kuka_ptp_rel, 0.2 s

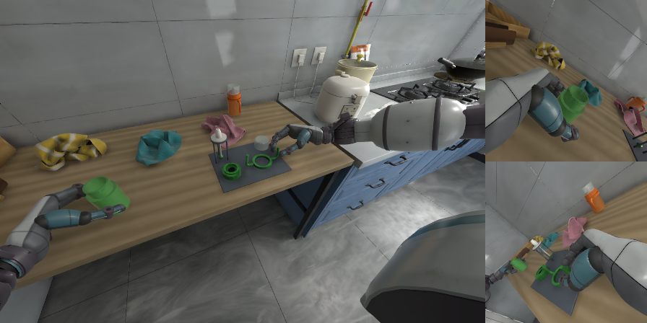R joints 70 98 -63 110 8 41 141, 571 -402 48, -9 94 -32, 100 9 -1, 22, tips 22 36 153, 30 77 154, 6 80 154. L joints 44 52 -17 136 32 -47 99, 657 140 51, 32 -83 -45, -93 -36 0, 92, tips 22 -1 154, 30 -114 155, 6 -114 154. Torso joints 276. Base. Camera 249 -44 428, 61 -38 -69, -53 -85 0

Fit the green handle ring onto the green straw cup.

R: GRIP(16.1)
R: SET_thumb({thumb_x 0.1, thumb_y 2.1, thumb_z 0.0})
R: SET_index({index_x 0.0, index_y -3.2, index_z 0.3})
R: SET_middle({middle_x 0.0, middle_y -3.6, middle_z 0.0})
L: GRIP(85.6)
L: SET_thumb({thumb_x 0.2, thumb_y -2.4, thumb_z 0.1})
L: SET_index({index_x -0.1, index_y 3.7, index_z 0.0})
L: SET_middle({middle_x 0.1, middle_y 4.5, middle_z 0.0})
